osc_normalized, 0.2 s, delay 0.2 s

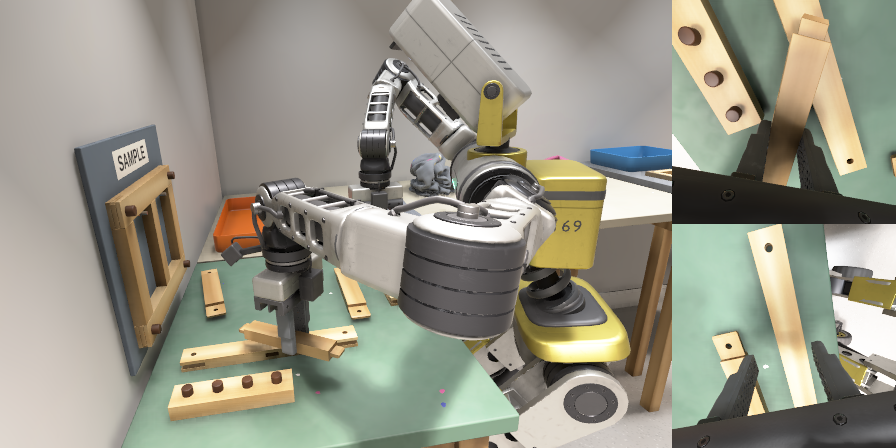R 272 -56 82, 0 1 -100, -94 -35 -1, 55. L 350 305 56, 0 1 -100, -25 -97 -1, 27. Base. Camera 166 802 408, 21 -92 -32, -98 -21 -5

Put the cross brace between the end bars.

[0.000, 0.000, 0.000, 0.000, 0.000, 0.000, 0.00, 0.120, -0.314, 0.000, -0.001, 0.003, -0.385, 0.99, 0.000, 0.000, 0.000]
